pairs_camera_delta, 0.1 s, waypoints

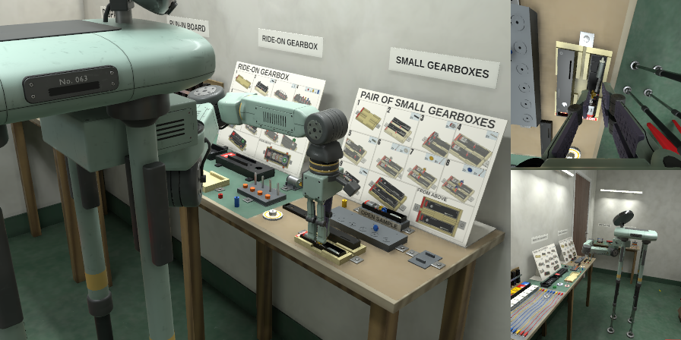R 148 137 1202, 0 93 37, -65 29 -71, 19. Base. Camera 628, -1 -93 -37

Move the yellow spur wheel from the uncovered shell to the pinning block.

position x=+0 y=+11 z=+4 rotation rx=+0.0 ry=+0.1 rz=+0.0 | base forward=+0 left=+1 turn_left=+0.0
